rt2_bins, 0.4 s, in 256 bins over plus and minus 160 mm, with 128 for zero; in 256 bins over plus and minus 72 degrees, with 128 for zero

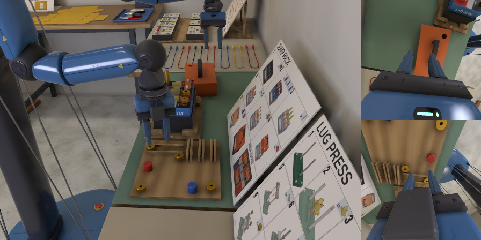R 440 -299 90, 0 0 -100, -97 -24 0, 36. L 636 218 161, -2 -41 -91, -100 4 0, 40. Base. Camera 513 -1028 570, -1 86 -51, 100 -1 -4

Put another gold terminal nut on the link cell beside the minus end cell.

0 105 67 110 128 128 178 156 128 128 128 128 128 128 145 128 128 128
